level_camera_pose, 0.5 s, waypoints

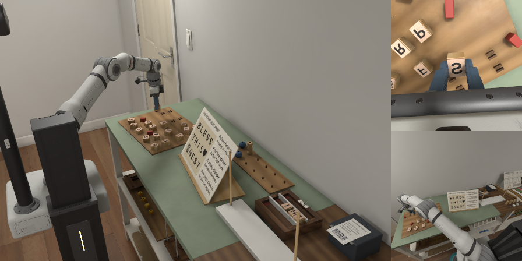R -256 882 2011, 0 100 0, -1 0 100, 27. Base. Camera 978, -2 46 89, 100 5 0
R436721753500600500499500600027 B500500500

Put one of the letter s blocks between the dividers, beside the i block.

R466715729500600500551500586000
